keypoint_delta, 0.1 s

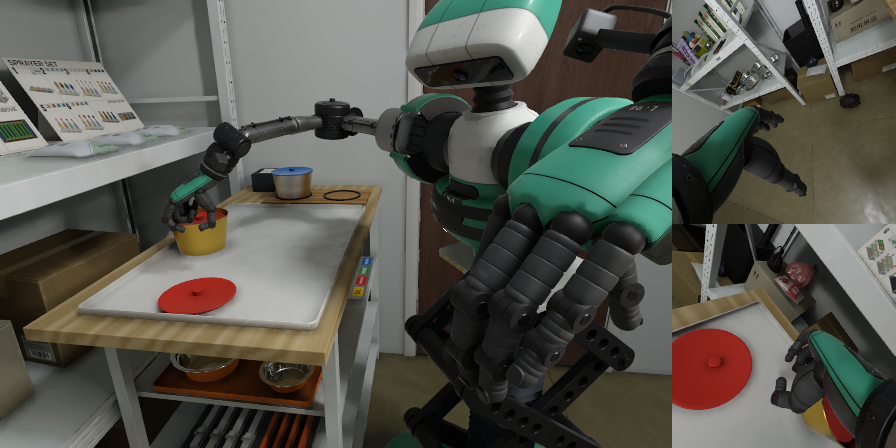R -327 300 857, -1 100 1, -99 -1 -15, 15, tips 17 26 107, 17 68 108, 6 44 74, -10 40 66, -22 39 59. L 122 145 214, 0 100 0, 96 0 29, 96, tips 15 12 123, 21 -106 124, 4 -106 125, -13 -107 122, -28 -104 102. Base. Camera 414, -1 32 95, 100 4 0

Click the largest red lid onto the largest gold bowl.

R514520447503501501495500500t500500500i500501500m500500500r500500500l500500500 L500500500 B500500500
